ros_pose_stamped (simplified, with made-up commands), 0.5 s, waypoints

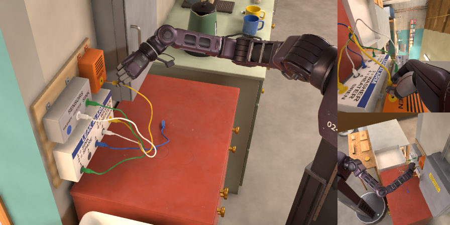R 327 -616 270, 52 -50 -69, 80 58 17, 3, tips 13 27 104, 14 47 106, 5 38 53, -9 36 47, -18 35 43. Base. Camera 840 211 991, -49 -57 -66, -76 65 0
pose: {position: {x: 0.3273, y: -0.6160, z: 0.2704}, orientation: {x: 0.448, y: 0.803, z: -0.103, w: 0.378}}
gripper: {position: 0.0031}
thumb: {thumb_x: 0.0131, thumb_y: 0.0266, thumb_z: 0.1044}
index: {index_x: 0.0138, index_y: 0.0472, index_z: 0.1057}
middle: {middle_x: 0.0055, middle_y: 0.0375, middle_z: 0.0530}
ring: {ring_x: -0.0089, ring_y: 0.0364, ring_z: 0.0471}
little: {little_x: -0.0184, little_y: 0.0349, little_z: 0.0427}
base: {forward: 0.0000, left: 0.0000, turn_left: 0.000}

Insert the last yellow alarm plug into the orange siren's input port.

pose: {position: {x: 0.3367, y: -0.6259, z: 0.2729}, orientation: {x: 0.436, y: 0.815, z: -0.091, w: 0.372}}
gripper: {position: 0.0004}
thumb: {thumb_x: 0.0141, thumb_y: 0.0376, thumb_z: 0.1014}
index: {index_x: 0.0148, index_y: 0.0380, index_z: 0.1028}
middle: {middle_x: 0.0055, middle_y: 0.0375, middle_z: 0.0529}
ring: {ring_x: -0.0091, ring_y: 0.0366, ring_z: 0.0470}
little: {little_x: -0.0181, little_y: 0.0350, little_z: 0.0427}
